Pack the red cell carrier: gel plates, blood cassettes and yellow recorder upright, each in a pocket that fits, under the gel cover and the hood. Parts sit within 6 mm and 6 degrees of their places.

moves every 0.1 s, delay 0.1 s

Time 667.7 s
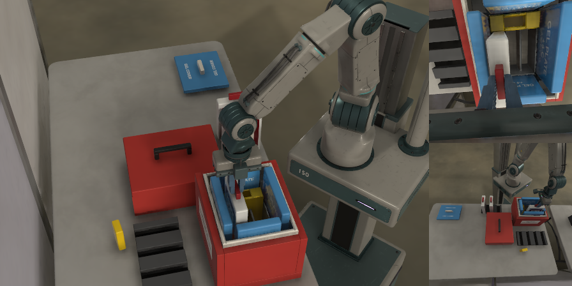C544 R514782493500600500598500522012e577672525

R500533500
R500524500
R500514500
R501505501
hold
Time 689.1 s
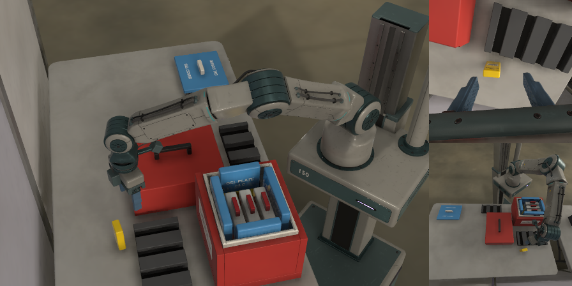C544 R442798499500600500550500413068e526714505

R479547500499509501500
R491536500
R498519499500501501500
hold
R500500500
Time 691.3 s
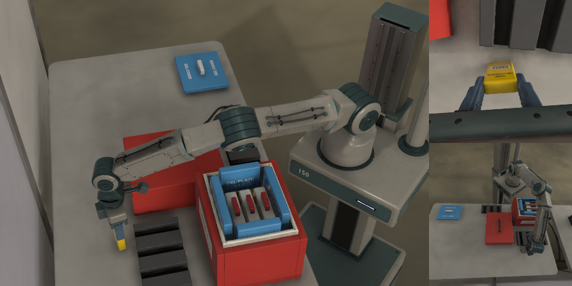C544 R432831500500600500537500407046e513739507

R500500500500500500490
R500498500500500500490
R501488500
R502476501500501500500
R504460501500502500500
R506448501500504500500e513470498
R512441502500507500500e519464496
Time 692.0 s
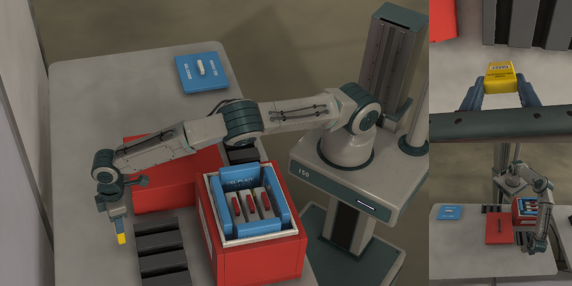C544 R433821500499600500536500407046e515732507

R519441503500511499500e523460497
R526443505500515499500e529457496
R532448506500518500500
R539455507500522500500
R544461508500525499500
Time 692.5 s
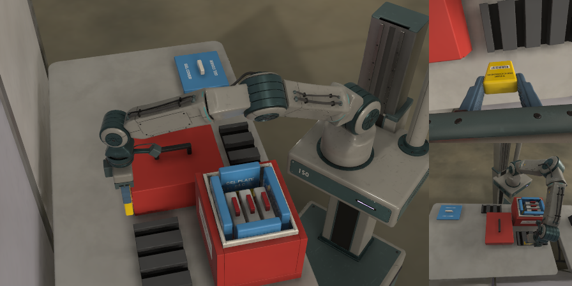C544 R446789502499600500510500401046e534705504

R548468510500528499500
R551474510500529499500
R553481510501531499500
R554486510501532499500e549474500
R555491511500532500500e550477502
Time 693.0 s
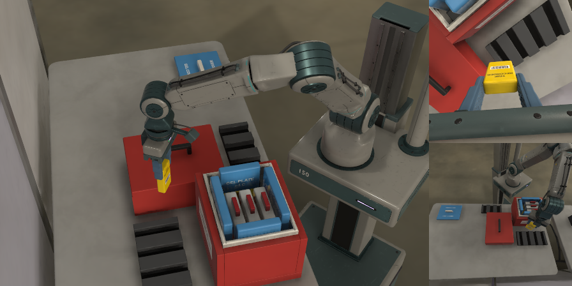C544 R470775507499600500463500407046e554690504

R556494511500532500500
R556497511500532499500
R556499511500532499500
R555500510501532500500e549487511
R552499510501530500500e548493506
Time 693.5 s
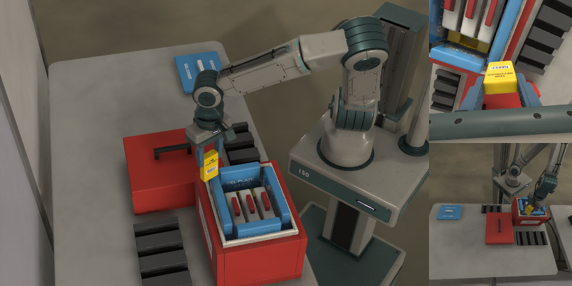C544 R500772512499600500418499443046e580678508

R542499507500524500500
R529500505500517499500
R514500503500509499500
R504500501
hold
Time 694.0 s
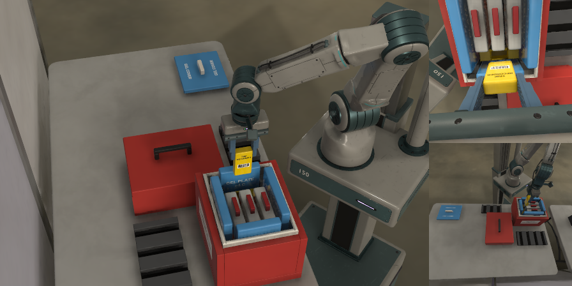C544 R519772516500600500402500478046e598677509

hold
R501513500501500500500
R502527500
R502538500
R501542500
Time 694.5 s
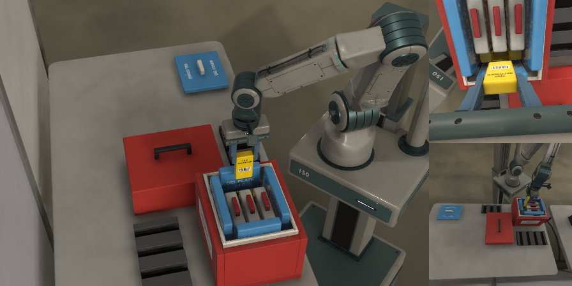C544 R520778516500600501402500479046e596677508

R500540500
R500534500
R500529501
R500526501
R501520500
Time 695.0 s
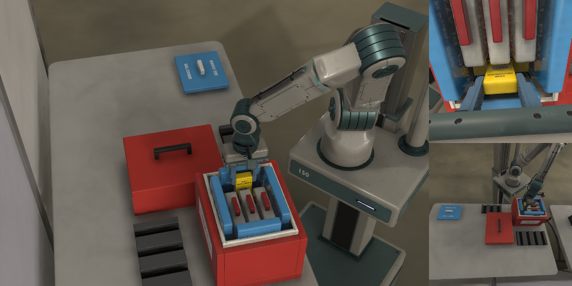C544 R520799516499600501402500479046e582682502

R501512500
R501505500
hold
hold
R501500500
R501500500500500500521
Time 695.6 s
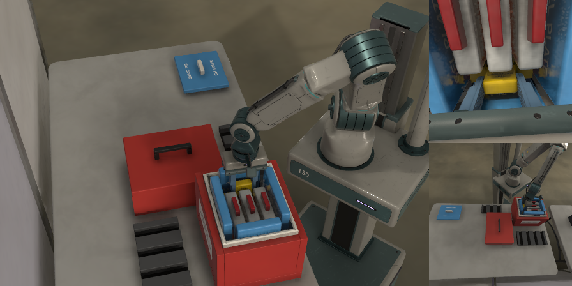C544 R520804516500600501402500478046e580683500

hold
R500499500
hold
hold
hold
R500489500
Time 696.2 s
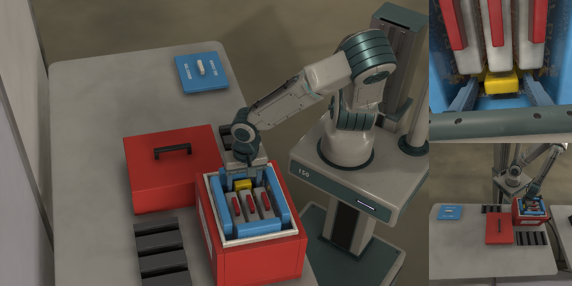C544 R520803516500600501402500478067e580683500

R500476500
R501463500
R500459500e527490514
R500471500e519495508
hold
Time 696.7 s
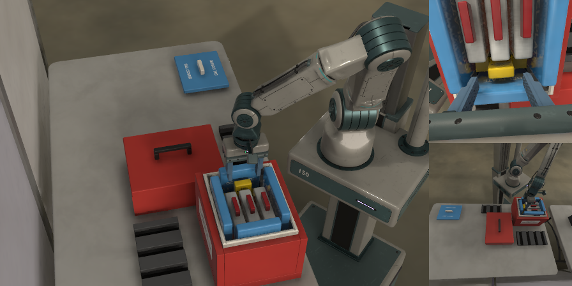C544 R520788516499600501402499478067e591678507

R499506500
R500515500
R500512500
hold
hold
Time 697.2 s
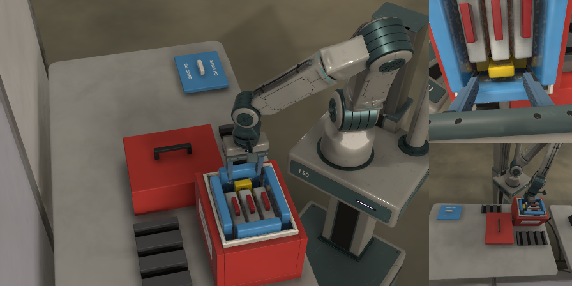C544 R520791516500600501402500479067e589679505

hold
R500498500
R500492500e499491500
R500483500e499482499
R500476500e500477500
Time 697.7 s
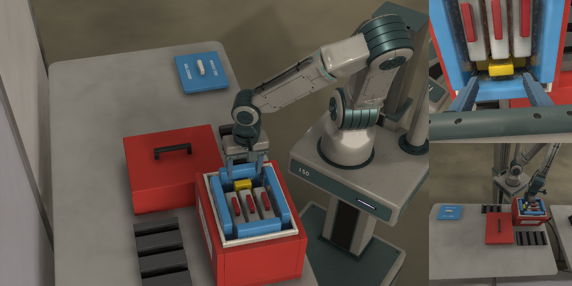C544 R520787516500600501402500478067e589675506

R500474500e503477502
R500475500e502478502
R500477500e501479501
R500482500e498480499
R500489500e495484497
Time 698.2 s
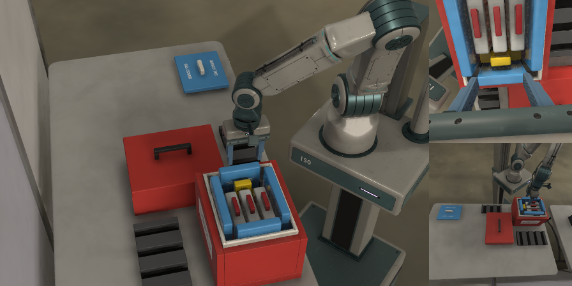C544 R520775516500600501402500478067e590665506

hold
hold
hold
hold
hold
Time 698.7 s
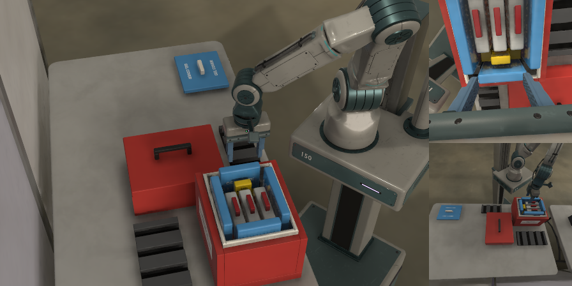C544 R520774516500600501402500478067e589661505

R497504515500500500469
R494510532
R491515549
R489518559
R489519563500501500500
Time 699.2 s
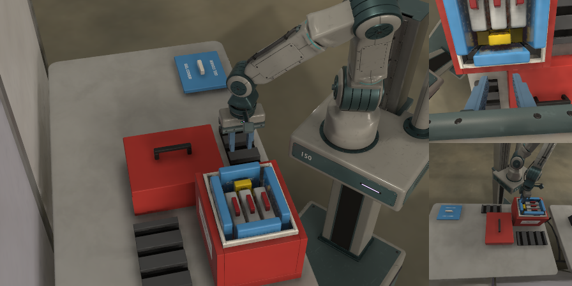C544 R517778531500600501402500478036e581660509

R488519564
R488519565
R489520566501500500500
R489520565e448517526
R489519565
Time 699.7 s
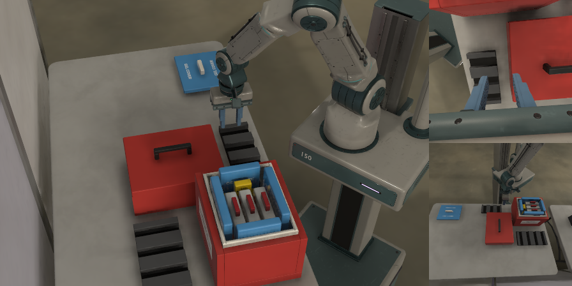C544 R511789565500600500402500479036e554664521

R489519565
R489519565
R489520564
R489519563
R489519564
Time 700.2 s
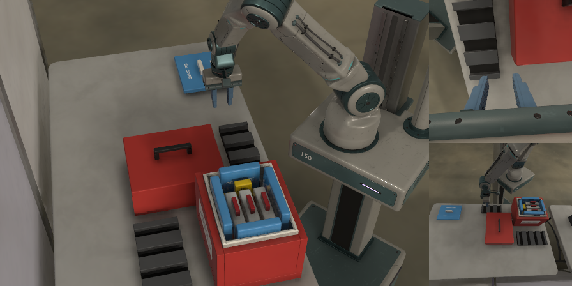C544 R505800599500600500402500479036e530675542

R489519564e472532544
R489520564
R489519563
R489519563
R489519563
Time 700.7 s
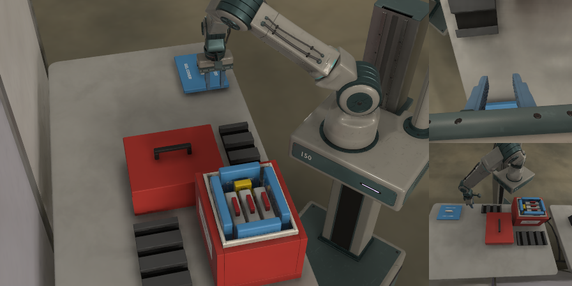C544 R499810634500600500402500479036e516693567

R488519563
R488519563
R488519563500500500500
R488519562
R488518559
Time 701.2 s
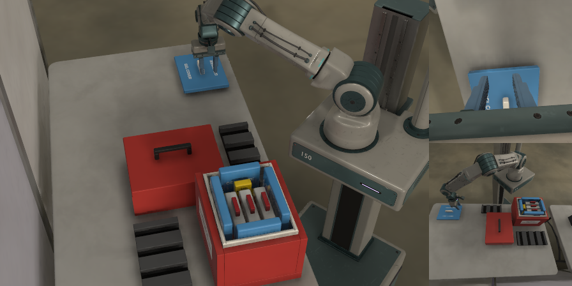C544 R493821668501600499402500479036e514715594

R489517555
R490514546
R492511535
R495505520
R497501507
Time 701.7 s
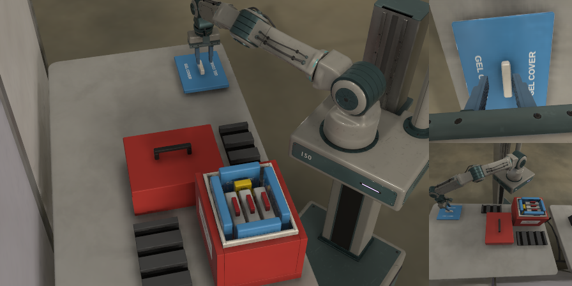C544 R489829693501600500402501480036e526742617

hold
hold
hold
hold
R494510505504500501500
R490521509507500502500
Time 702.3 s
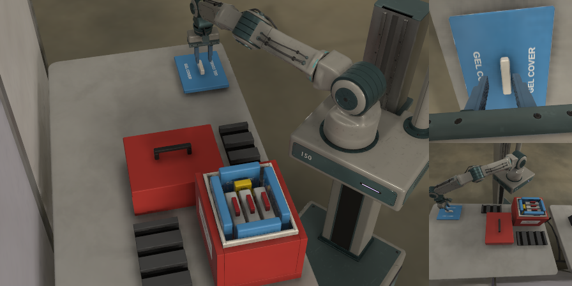C544 R488829694500600501402500480036e528746619

R492525506506500501500
R497520502
R500512500
R500504501500500501500
hold
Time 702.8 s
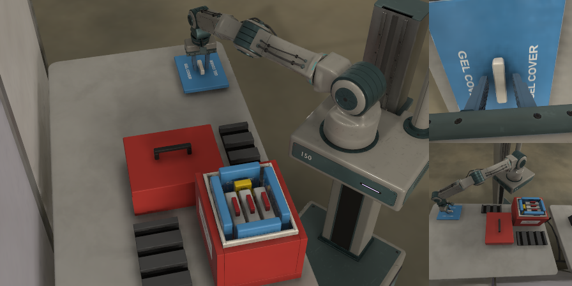C544 R486839696499600508402500480036e529753620

hold
R500500500500500500464
hold
hold
hold
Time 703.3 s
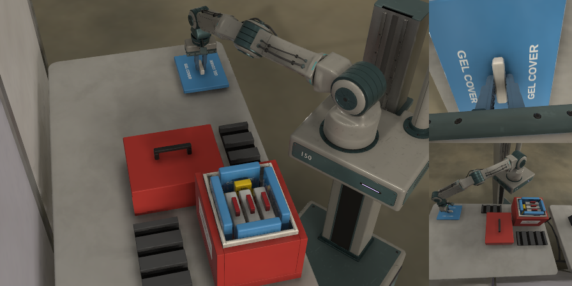C544 R486839696498600508402500480016e529753620

R500498499
R501488498
R501474497
R500455493e483460482
R502442485
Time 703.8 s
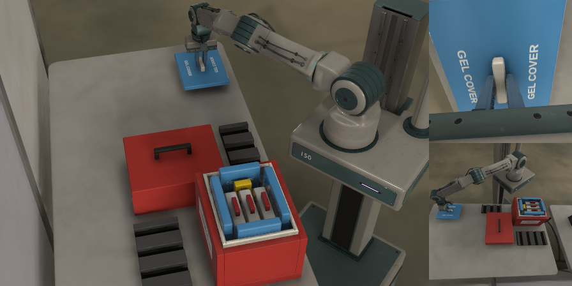C544 R486833695498600507402500480016e527748618

R505438475
R508441465
R509448456
R510454450
R511461445
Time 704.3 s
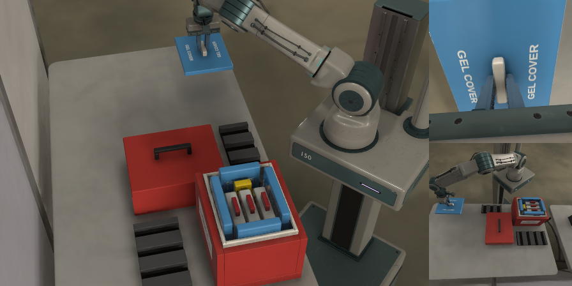C544 R489805678498600508402499479016e517716599

R512466442
R512471439e505457446
R512474438
R513478437
R513481436
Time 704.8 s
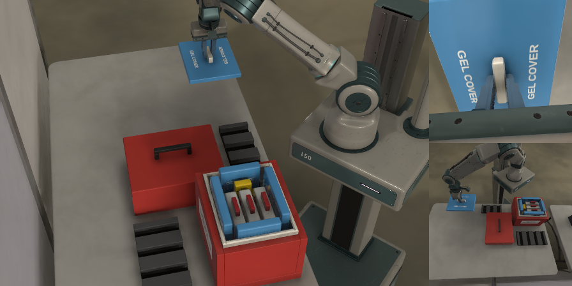C544 R495790646498600507402499479016e519691571

R513484435
R513485435
R513488435
R513490435500500500500e530479453
R513491434e532482454
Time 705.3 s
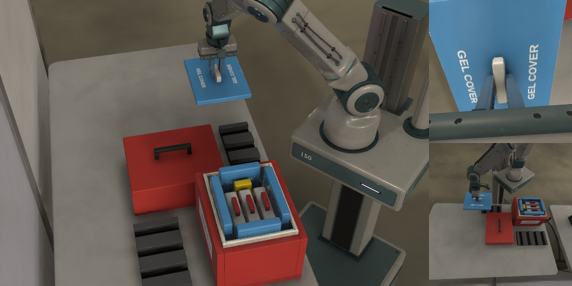C544 R502783611498600507402499479016e531674545

R512492433e536483458
R513493434
R513495435
R512496434
R512497434
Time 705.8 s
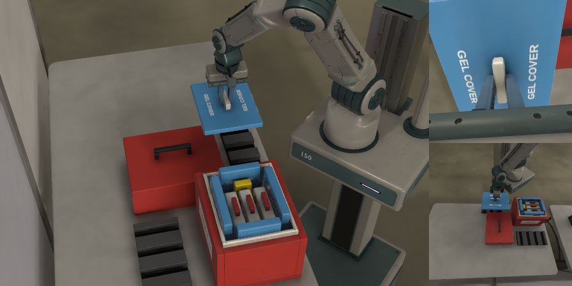C544 R509781576498600508402500479016e551665523

R513497434
R513497433
R513498433e541505469
R512499434e539508470
R512498434e538509473
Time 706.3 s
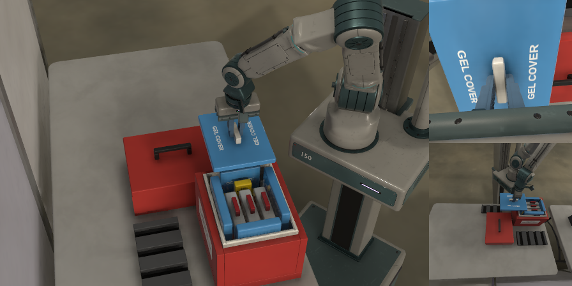C544 R516780540498600508402500479016e573664505

R512498434499499500500e538510475
R513498434e536513477
R512498437e532514480
R509498450
R506498466
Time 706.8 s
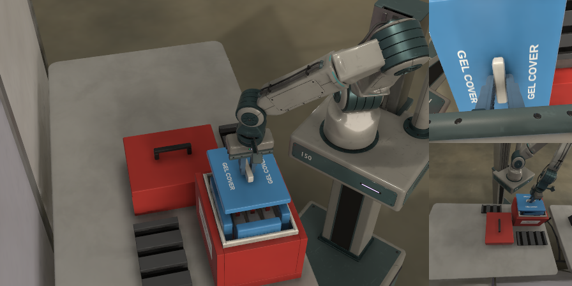C544 R522780506498600508402500479016e592670492

R503498483
R500498494
hold
hold
hold
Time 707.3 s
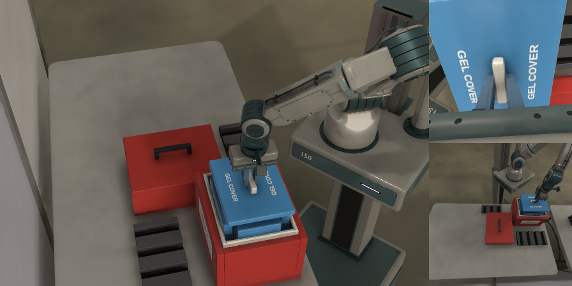C544 R523780500498600508402500479016e596672489

hold
R500507501
R499515501
R499515500
R500509500
R501503501500500501500
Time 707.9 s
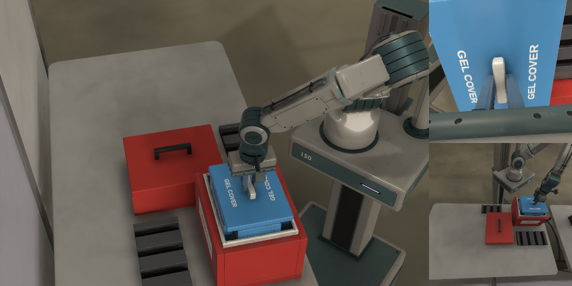C544 R523786500498600508402500479016e593674487

hold
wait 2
R500501500
R500503500500500501521
hold
R500502500
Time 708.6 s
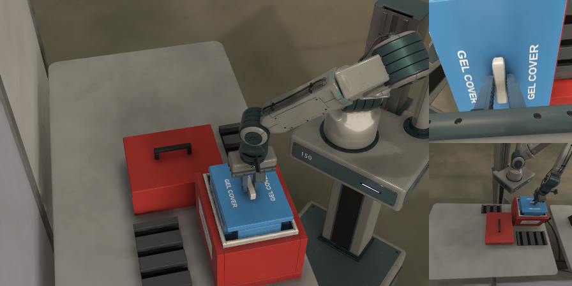C544 R523786500498600508402500479033e593674486

hold
hold
hold
hold
R500486500
R499471501500499500500
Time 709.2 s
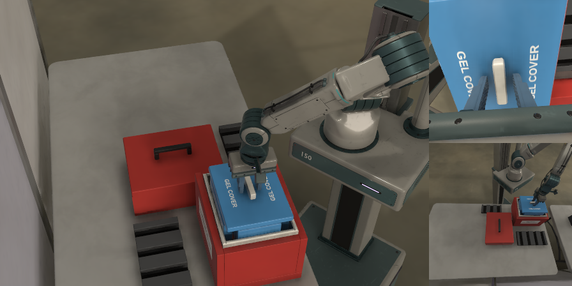C544 R523787500498600508402499479037e593674486

R493464508500494499500
R484465518500488499500
R472474530500479498500
R465486540500473497500
R461495543499470498500e454489525
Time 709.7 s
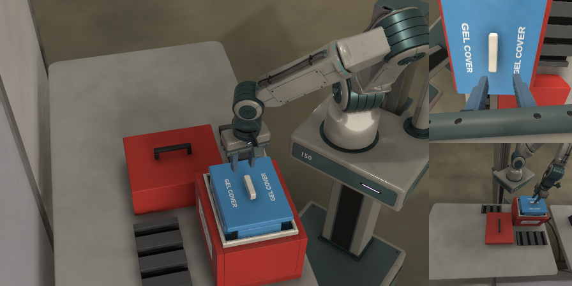C544 R517771507498600507408501461037e592666497

R460500544499469498500
R461503544500468498500
R461506544499468499500
R461508544499469499500
R461510543499469499500e453512517
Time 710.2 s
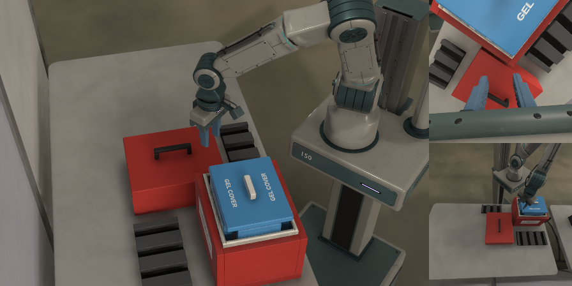C544 R496771531499600504444502417037e566663511

R462515542499470499500
R463520542499471499500
R465527540499472500500
R468534536499474500500
R474543529499479500500
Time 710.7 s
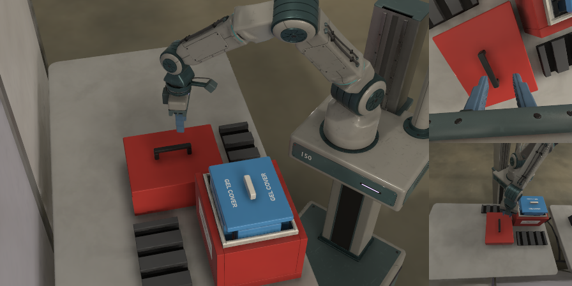C544 R476780553500600501496501400037e540671522

R481548522500484501500
R490542512500491501500
R496530504
R500516501500499501500e492510498
R500505500e498504497
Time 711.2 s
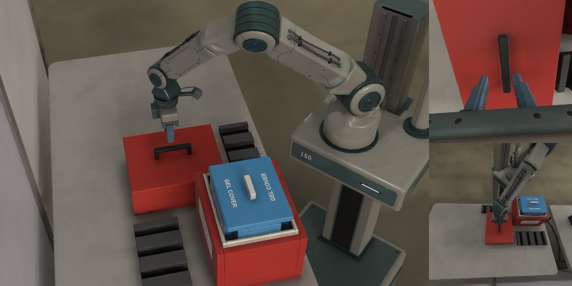C544 R467802563500600500521499402037e523685531

Re500500499
hold
R501503499
R504516495
R506528492
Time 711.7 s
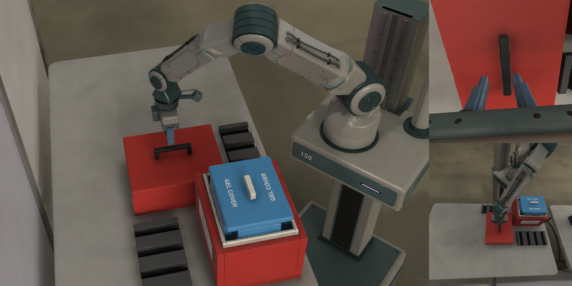C544 R467803563500600500521500402037e522685530

R504530495
R501525498
R500514500
hold
hold
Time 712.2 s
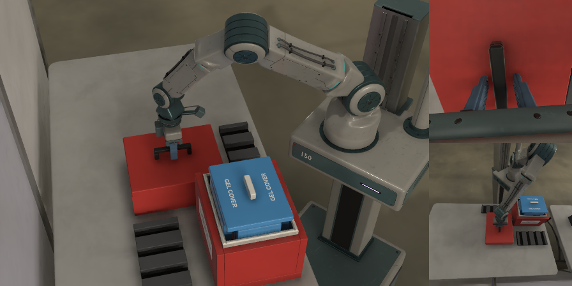C544 R468816561500600500521500402037e518691531

hold
hold
R500500500500500500463
hold
hold
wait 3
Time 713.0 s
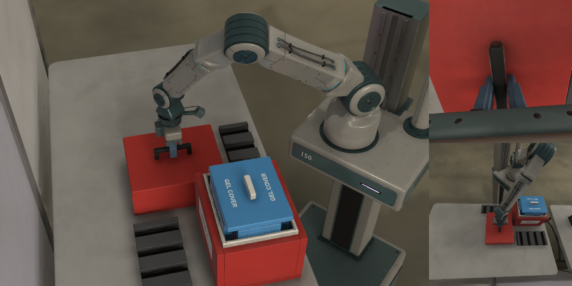C544 R468816561500600500521500402018e518691531

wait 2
R500494500
R501482500
R501464499500499500500
R502445498
R503434497500498500500e532467493
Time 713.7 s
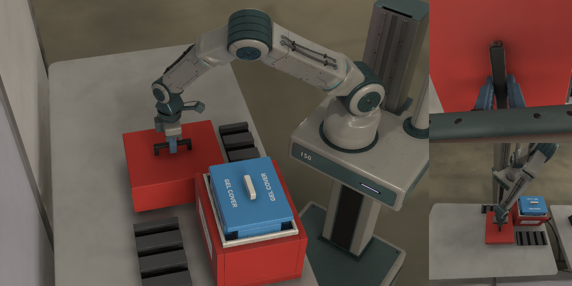C544 R469809560500600500522500402018e521687530

R504431495500496501500
R507432491500494501500
R510432489500492501500
R514434485500489500500
R518437480500486500500
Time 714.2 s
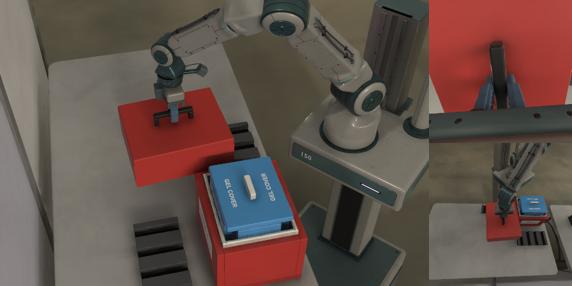C544 R472770556500600500533500405018e545666529

R523443474499482500500
R528450468499477501500
R534462463499473501500
R538474457499470500500
R540486454500467499500
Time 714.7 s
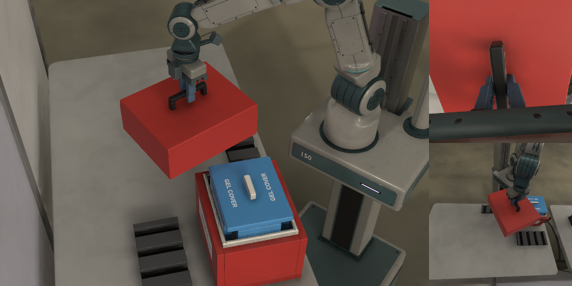C544 R485747543500600500564500423018e566655535

R541496454500466500500
R542502454499467500500
R542503454499468500500
R541503454500468499500
R541504455500468499500
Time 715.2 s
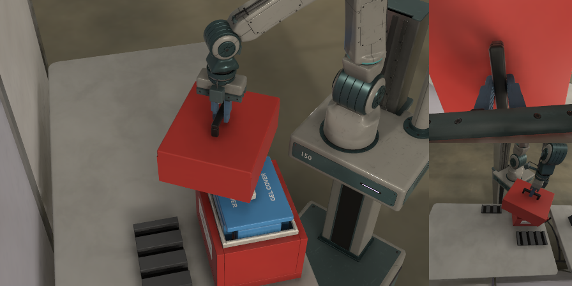C544 R509745516499600500598501481018e584650545

R536503461499472500500
R528501471499479500500
R516500483500487500500
R506499493
R501499499
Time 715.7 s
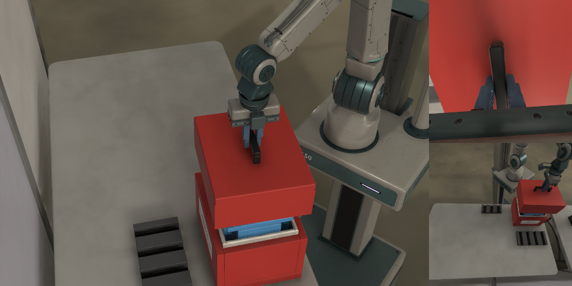C544 R523747500500600500598500521018e587650546

hold
R500498500
R499505499
R499518499
R500531499
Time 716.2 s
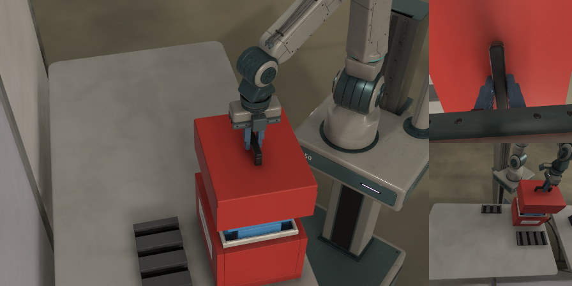C544 R523748499500600500598500521018e587650546

R500539499
R500539500
R500532501
R501522501
R501514500
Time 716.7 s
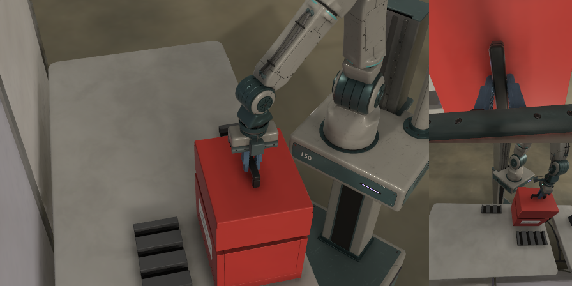C544 R523768499500600499598500521018e580652535

R501508500
hold
hold
R501502499
R501502500500500500519
